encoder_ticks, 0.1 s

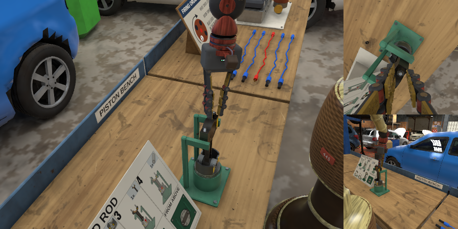R joints 15 7 26 100 15 43 71, 570 -97 293, 13 15 -98, -98 13 -11, 21. Torso joints 300. Base. Camera 845 473 814, -20 -73 -65, -95 30 -5
2224,2130,2344,3181,2221,2535,2856,21,300,0,0,2048

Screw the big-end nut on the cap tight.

2224,2120,2359,3175,2218,2536,2533,21,300,0,0,2048
